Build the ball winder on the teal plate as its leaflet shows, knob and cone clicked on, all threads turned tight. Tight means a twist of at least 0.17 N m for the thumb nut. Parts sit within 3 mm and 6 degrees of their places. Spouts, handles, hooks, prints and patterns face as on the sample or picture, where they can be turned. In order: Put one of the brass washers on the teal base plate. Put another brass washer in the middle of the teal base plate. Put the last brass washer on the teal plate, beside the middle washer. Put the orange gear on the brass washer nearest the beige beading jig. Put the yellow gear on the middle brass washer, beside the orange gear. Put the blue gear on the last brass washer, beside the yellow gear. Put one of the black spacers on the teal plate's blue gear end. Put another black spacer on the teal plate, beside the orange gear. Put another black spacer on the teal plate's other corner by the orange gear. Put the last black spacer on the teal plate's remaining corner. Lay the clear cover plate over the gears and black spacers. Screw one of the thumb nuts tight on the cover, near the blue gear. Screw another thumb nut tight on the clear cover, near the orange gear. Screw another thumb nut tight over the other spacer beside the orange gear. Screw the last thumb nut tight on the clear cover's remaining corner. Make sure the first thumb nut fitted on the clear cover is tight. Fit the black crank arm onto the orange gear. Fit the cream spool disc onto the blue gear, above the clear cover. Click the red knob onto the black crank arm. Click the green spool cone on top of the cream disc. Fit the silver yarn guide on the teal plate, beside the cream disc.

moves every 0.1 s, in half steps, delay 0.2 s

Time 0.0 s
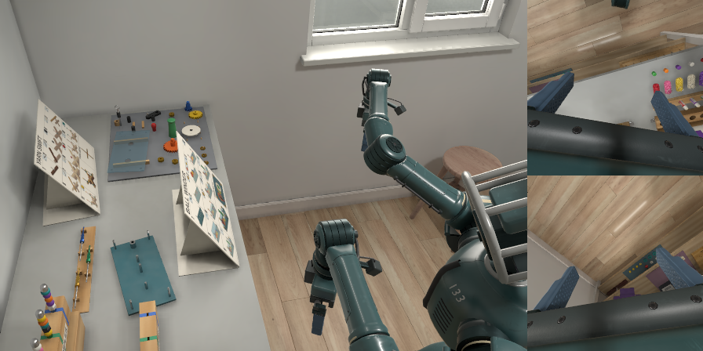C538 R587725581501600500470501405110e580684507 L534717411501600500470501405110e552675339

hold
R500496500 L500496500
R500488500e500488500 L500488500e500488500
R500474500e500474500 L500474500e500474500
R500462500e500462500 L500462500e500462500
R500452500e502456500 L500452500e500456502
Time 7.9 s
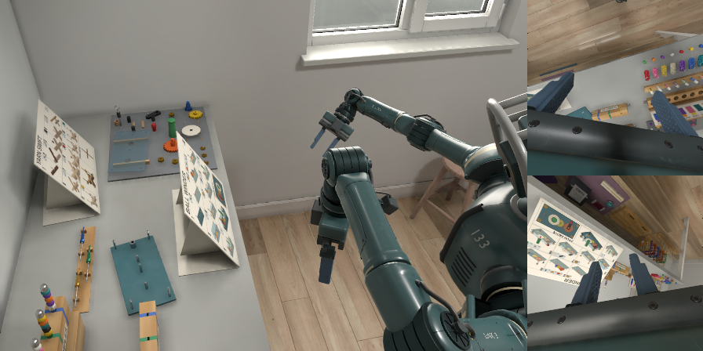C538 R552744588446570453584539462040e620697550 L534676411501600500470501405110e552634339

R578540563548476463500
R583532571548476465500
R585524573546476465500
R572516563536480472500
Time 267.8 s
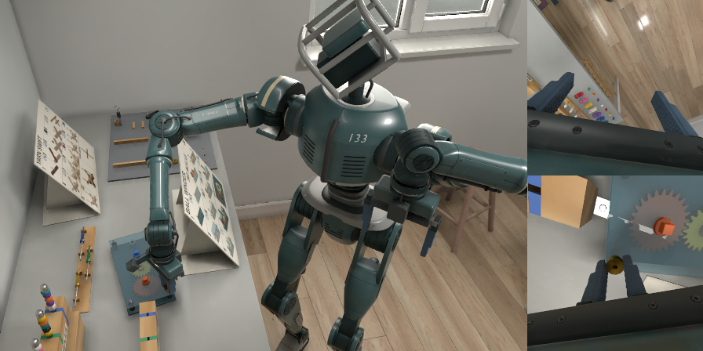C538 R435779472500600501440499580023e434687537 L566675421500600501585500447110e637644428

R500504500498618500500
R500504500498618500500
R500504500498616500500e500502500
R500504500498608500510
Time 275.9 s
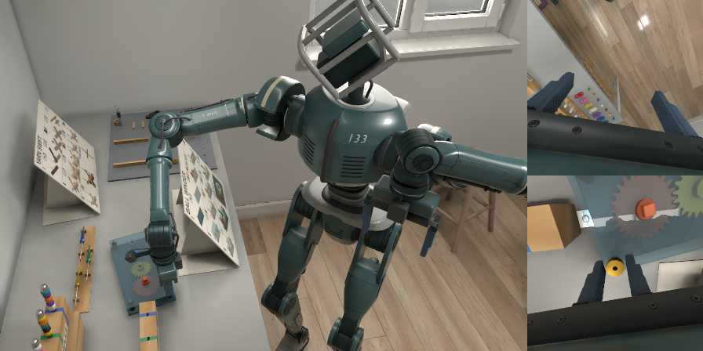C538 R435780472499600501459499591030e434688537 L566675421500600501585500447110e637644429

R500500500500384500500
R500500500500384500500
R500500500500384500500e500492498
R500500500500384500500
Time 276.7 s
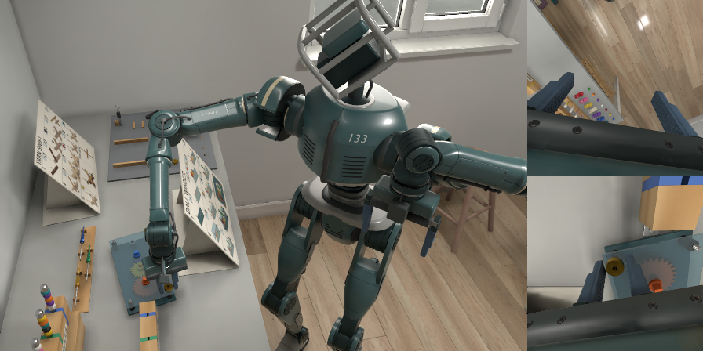C538 R435779472500600501413500451030e434687536 L566675421500600501585500447110e637644429

R500500500500384500500e500496498
R500500502500384500500
R500500500502384500500
R500500500502386500500
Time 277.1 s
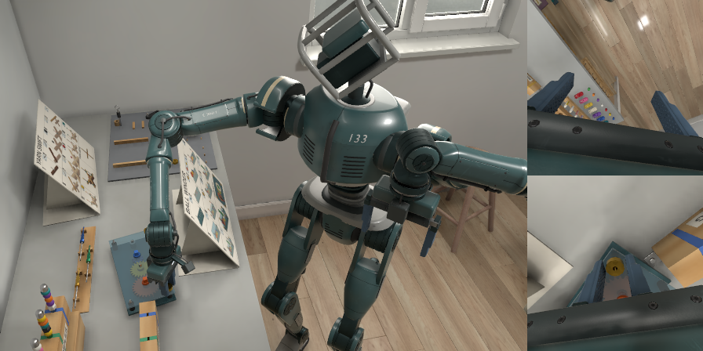C538 R435779472499600501478501402030e434687536 L566675421500600501585500447110e637644429

R500500500500386500500
R500500500500392500500
R500500500500430500500e500494498
R500500500500472500500
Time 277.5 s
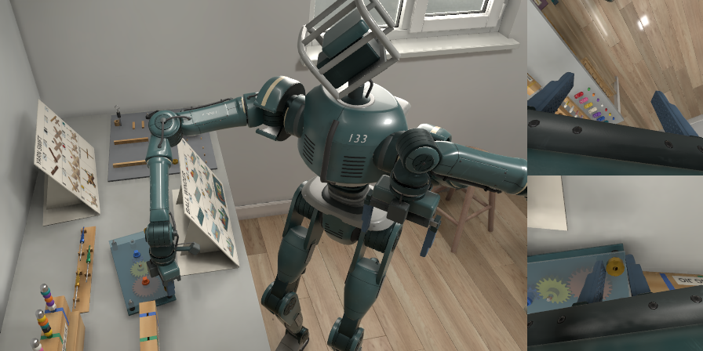C538 R435779472500600501557501418030e434687536 L566675421500600501585500447110e637644428

hold
R500500500500500500471
hold
hold
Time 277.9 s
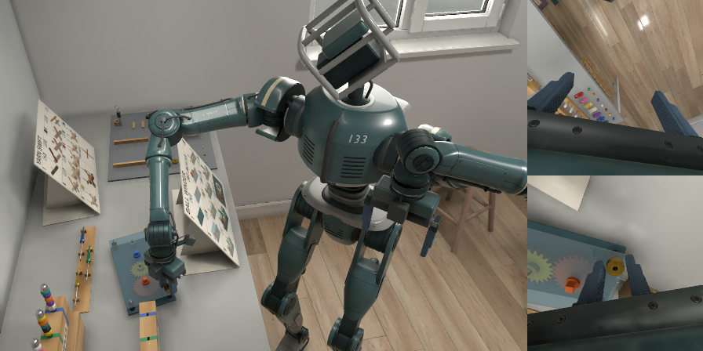C538 R435779472500600500580500439030e434686536 L566675421500600501585500447110e637645429

hold
R500502500500508500500
R500502500500546500500
R500502500500588500500
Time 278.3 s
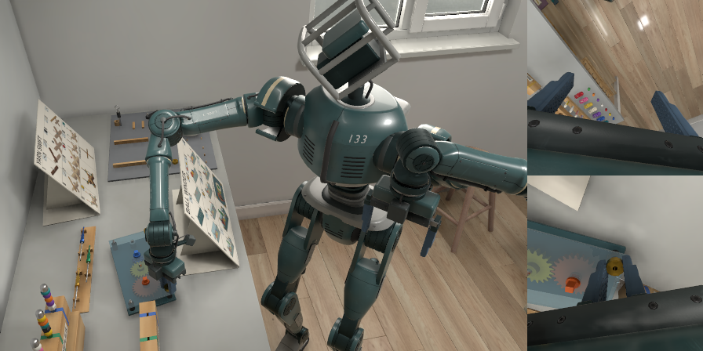C538 R435779472500600500579500439022e434686536 L566675421500600501585500447110e637645429

R500502500500612500500
R500502500500616500500
R500502500500616500500e501498496
R500502500500616500500
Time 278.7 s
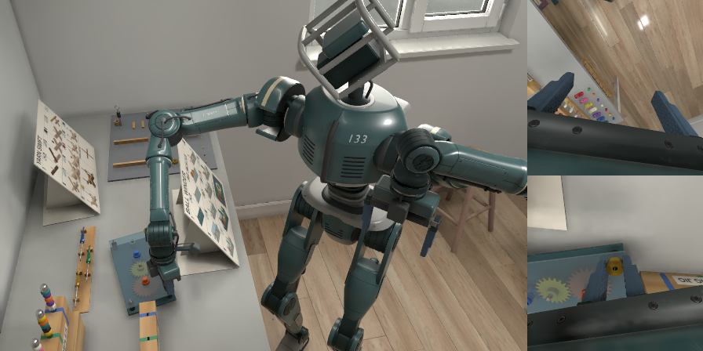C538 R435779472499600501539501408022e434687536 L566675421500600501585500447110e637645429

R500502500498616500500
R500502500498616500500
R500502500498616500500
R500502500498616500500e500500498
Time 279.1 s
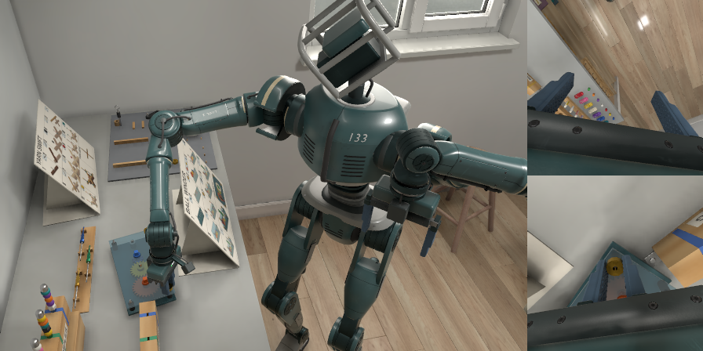C538 R435779472499600501458501409022e434687536 L566675421500600501585500447110e637644428

R500502500498616500500
R500502500498616500500
R500502500498616500500
R500502500498616500500e500500500
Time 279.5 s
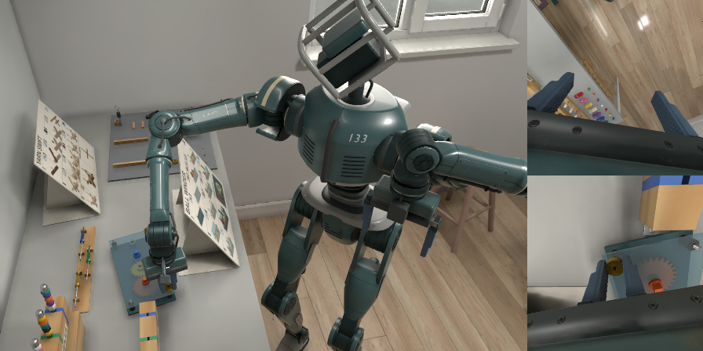C538 R435779472499600501405500470022e434687536 L566676421500600501585500447110e637644428

R500502500498616500500
R500502500500616500500
R500502500500616500500
R500502500498616500500e500498498
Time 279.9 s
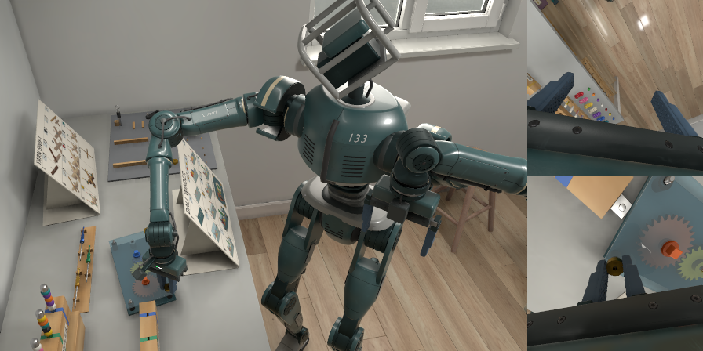C538 R435779472499600501413499550022e434688536 L566675421500600501585500447110e637644428

R500502500498616500500
R500502500498616498500
R500502500498616498500
R500502500498616500500
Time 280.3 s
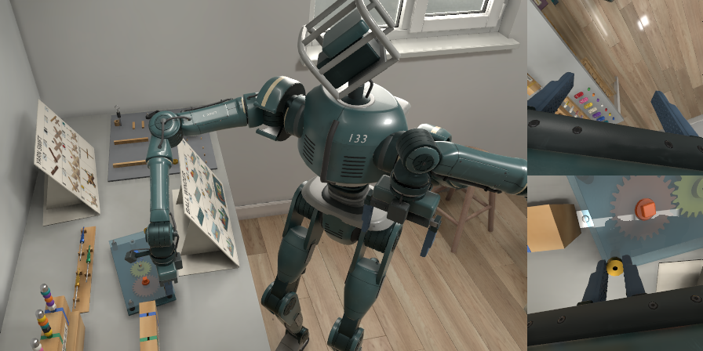C538 R435779472499600501479499598022e434688536 L566676421500600501585500447110e637644429

R500502500498616500500
R500502500498608500510e500500500
R500502500498570500508
hold
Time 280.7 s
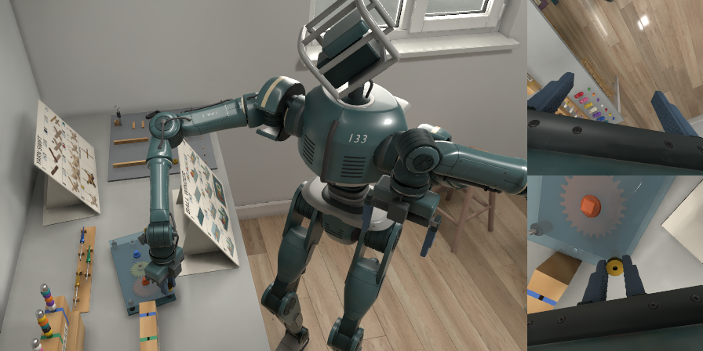C538 R435780472500600501558499582022e434689537 L566675421500600501585500447110e637644429

R500498500500504500500
R500498500500492500500
R500500498500454500500
R500500500500412500500
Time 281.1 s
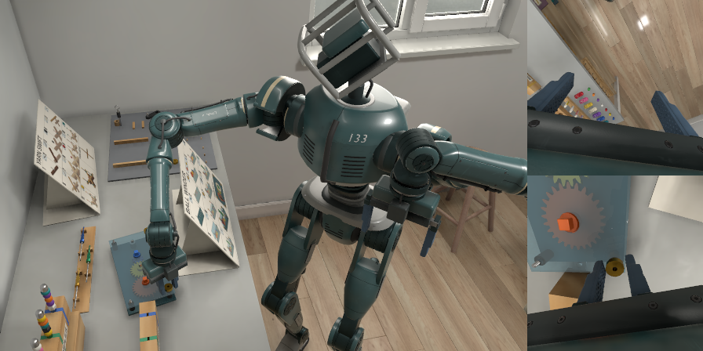C538 R435780472499600501580500560030e434689537 L566675421500600501585500447110e637644428

R500500500500388500500
R500500500502384500500
R500500500502384500500e500492498
R500500500500384500500
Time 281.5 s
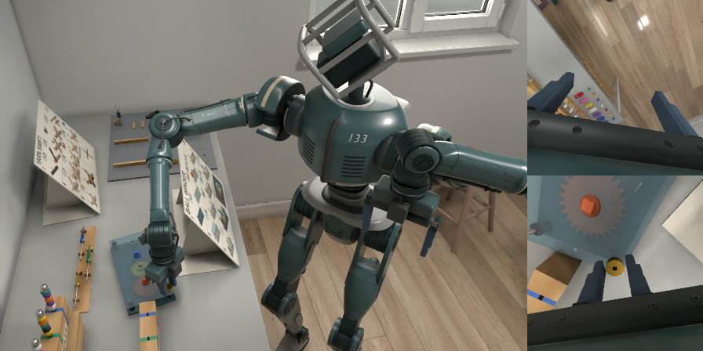C538 R435780472500600501539500592030e434689537 L566675421500600501585500447110e637644428

R500500500500384500500
R500500500500384500500
R500500500500384500500
R500500500500384502500e500492500
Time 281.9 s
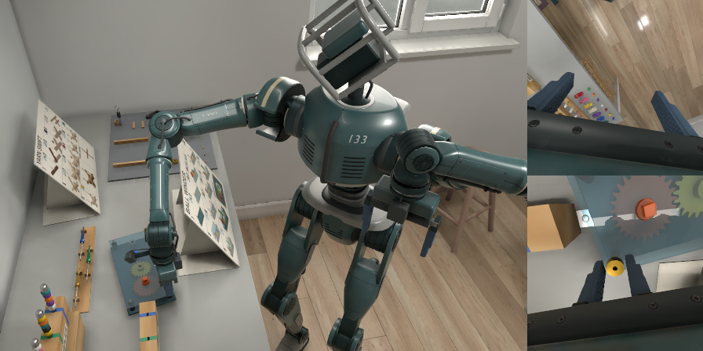C538 R435780472500600501459499591030e434688536 L566675421500600501585500447110e637645429

R500500500500384502500
R500500500500384500500
R500502500502386500500
R500500500502386500500
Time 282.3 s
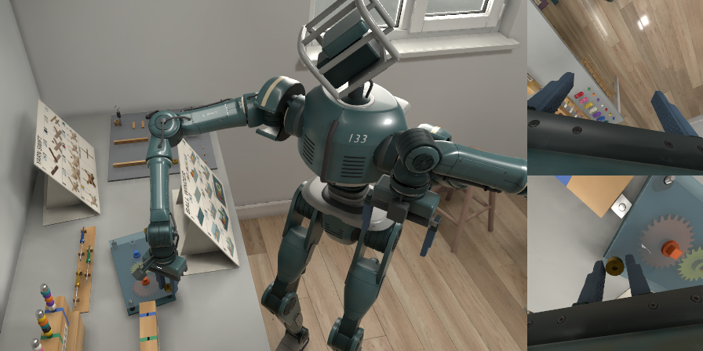C538 R435780472499600501405499531030e434687536 L566675421500600501585500447110e637644429

R500500498500384500500
R500500500500384500500e500494498
R500500500500384500500
R500500500500384500500
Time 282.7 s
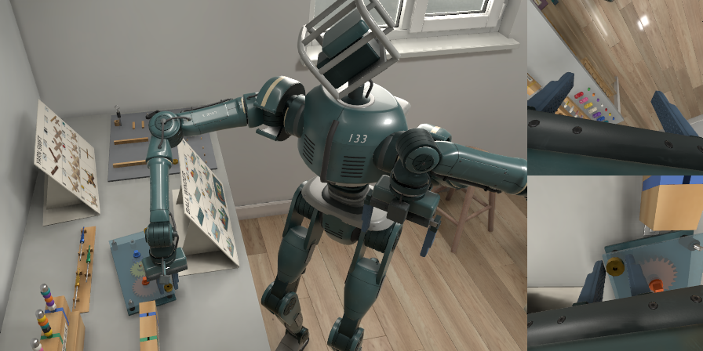C538 R435780472500600501413500451030e434688536 L566675421500600501585500447110e637644429

R500500500502384500500
R500500500502384500500
R500500500500384500500
R500500502500384500500e500494498
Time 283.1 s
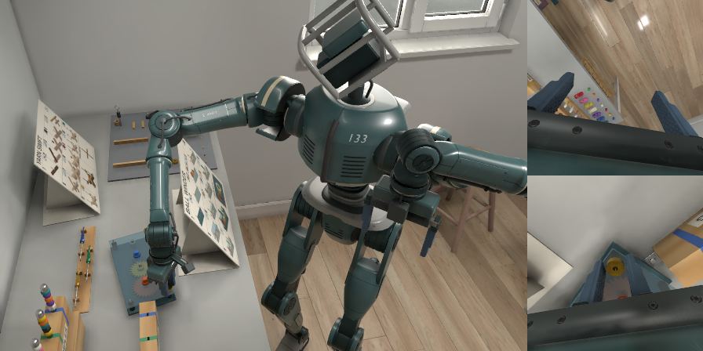C538 R435780472500600501478501403030e434687536 L566675421500600501585500447110e637644428

R500500500500384500500
R500500498500392502500
R500500500500430500500
hold
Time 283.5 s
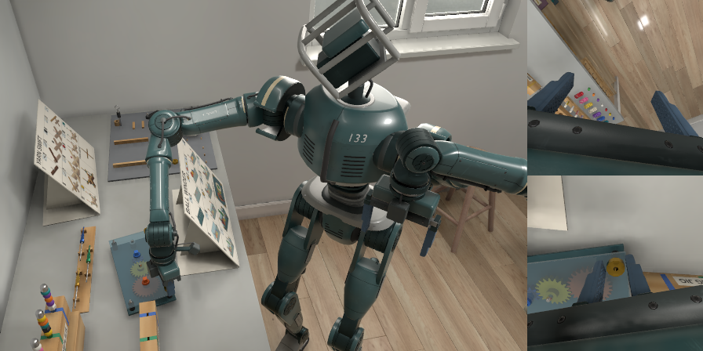C538 R435780472500600501557501418030e434687536 L566675421500600501585500447110e637644428

R500500500500496500500
R500500500500500500471
hold
hold
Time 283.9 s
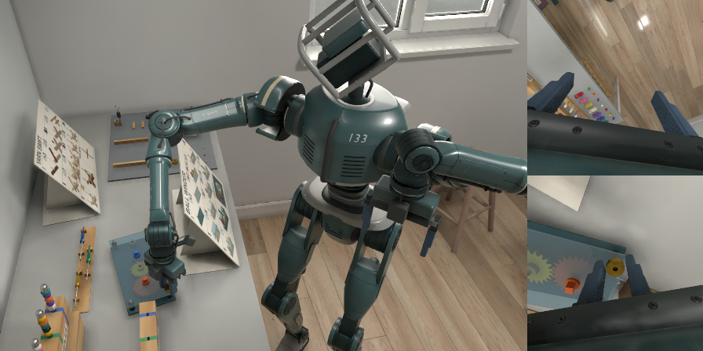C538 R435780472500600501579501439030e434687536 L566675421500600501585500447110e637644428

hold
hold
hold
R500500500500546500500
R500500500500594500500
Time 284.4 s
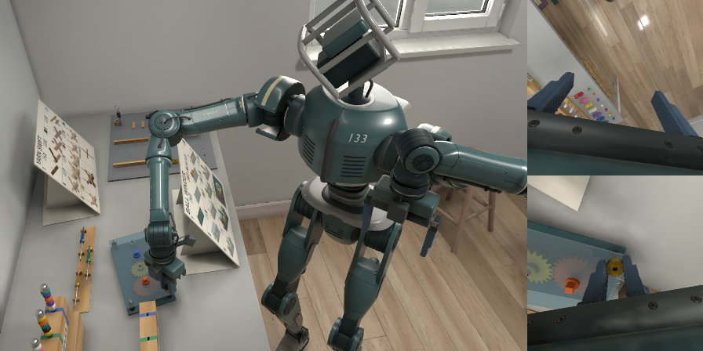C538 R435780472500600501580500439022e434687536 L566675421500600501585500447110e637644428

R500500500500614500500e500498500
R500500500500616500500
R500500500500616500500
R500500500500616500500
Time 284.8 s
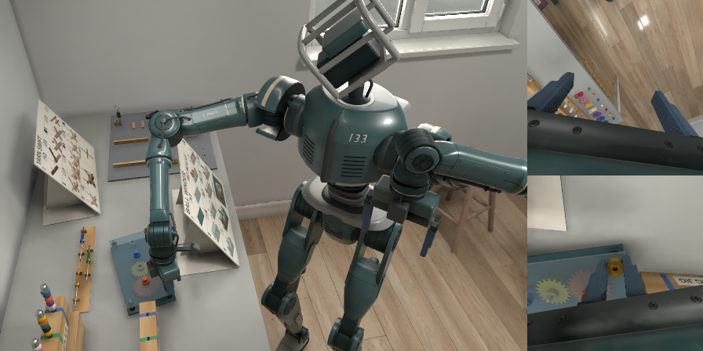C538 R435780472500600501539501408022e434687536 L566675421500600501585500447110e637644428

R500500500500616500500e500498500
R500500500498616500500
R500500500498616500500
R500500500498616500500
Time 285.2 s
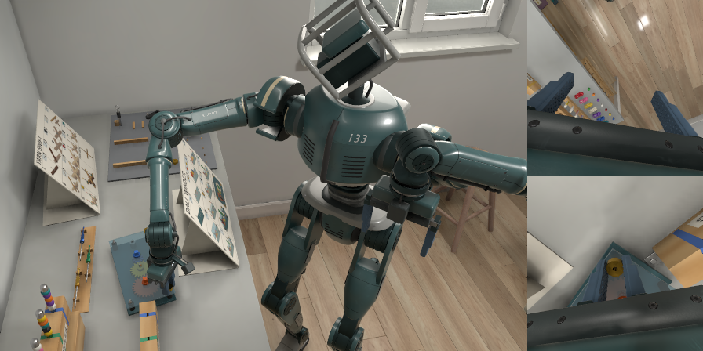C538 R435780472500600501458501409022e434687536 L566675421500600501585500447110e637644429

R500500500498616500500e500498500
R500500500498616500500
R500500500498616500500
R500500502498616500500
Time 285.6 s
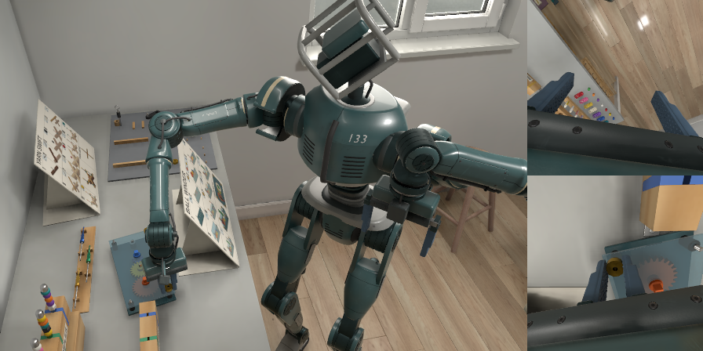C538 R435780472500600501405500470022e434688536 L566675421500600501585500447110e637644429

R500500502500616500500
R500500502500616500500e500498498
R500500500500616500500
R500500500500616500500
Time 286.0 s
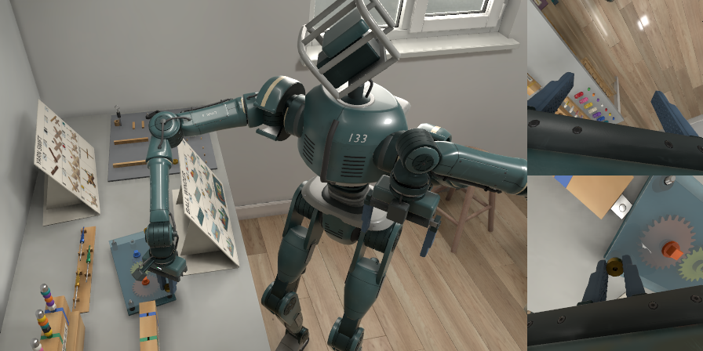C538 R435780472500600501413499550022e434688536 L566675421500600501585500447110e637644428

R500500500498616500500
R500500500498616500500
R500500500498616500500e500496498
R500500500498616500500
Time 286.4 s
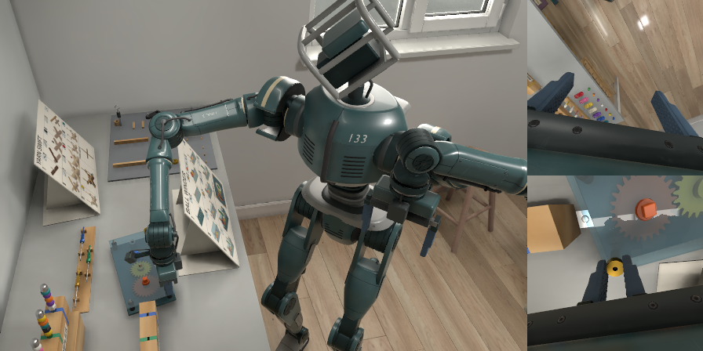C538 R435780472499600501479499598022e434688536 L566675421500600501585500447110e637644429

R500500500498616500500
R500500500498608500510
R500500500498570500508
hold
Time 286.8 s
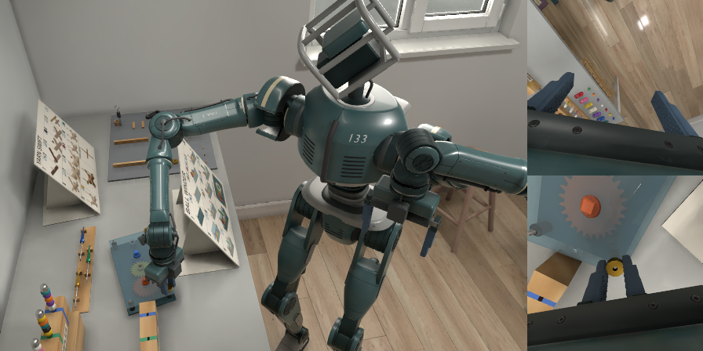C538 R435780472499600502558499582022e434688536 L566675421500600501585500447110e637644429

hold
R500502500500492500500
R500502500500454500500
R500500500500412500500
